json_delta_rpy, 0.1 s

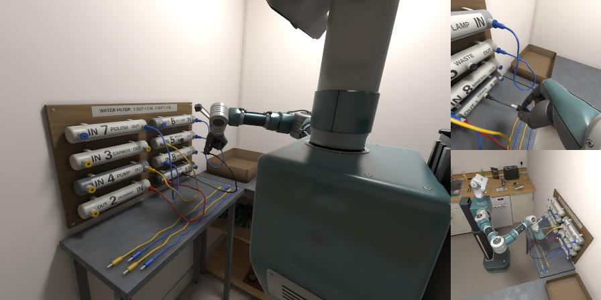R 598 -336 254, 41 15 -90, 22 -97 -6, 2, tips 17 35 124, 16 58 126, 6 46 62, -10 43 56, -22 42 51. Base. Camera 7 312 505, 58 -77 -27, -79 -61 5

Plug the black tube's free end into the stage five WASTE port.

{"arm": {"position": {"x": 12.7, "y": -3.0, "z": 1.7}, "rotation": {"roll": -0.5, "pitch": -0.7, "yaw": -0.7}, "grip": 0.00}}
